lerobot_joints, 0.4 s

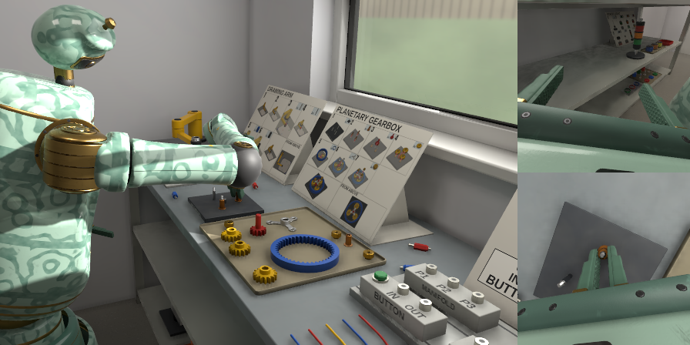R joints 98 6 -86 86 -144 93 21, 585 71 802, 32 19 -93, 53 -85 0, 13. L joints -33 20 20 88 164 -89 59, 232 310 607, 69 -72 -7, -71 -66 -25, 110. Torso joints 162. Base. Camera 24 -1100 1276, 45 84 -30, 88 -47 1
{"right_j1.pos": 98.3, "right_j2.pos": 6.3, "right_j3.pos": -86.2, "right_j4.pos": 86.1, "right_j5.pos": -143.7, "right_j6.pos": 93.0, "right_j7.pos": 21.2, "right_grip.pos": 12, "left_j1.pos": -33.1, "left_j2.pos": 19.7, "left_j3.pos": 19.7, "left_j4.pos": 88.2, "left_j5.pos": 163.8, "left_j6.pos": -89.1, "left_j7.pos": 58.9, "left_grip.pos": 100, "t1.pos": 162.5, "forward.pos": 0.0, "left.pos": 0.0, "turn_left.pos": 0.0}

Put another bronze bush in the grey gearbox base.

{"right_j1.pos": 98.2, "right_j2.pos": 6.4, "right_j3.pos": -86.1, "right_j4.pos": 86.3, "right_j5.pos": -143.8, "right_j6.pos": 92.8, "right_j7.pos": 21.3, "right_grip.pos": 24, "left_j1.pos": -33.1, "left_j2.pos": 19.7, "left_j3.pos": 19.7, "left_j4.pos": 88.2, "left_j5.pos": 163.8, "left_j6.pos": -89.1, "left_j7.pos": 58.9, "left_grip.pos": 100, "t1.pos": 162.5, "forward.pos": 0.1, "left.pos": -0.2, "turn_left.pos": 0.0}
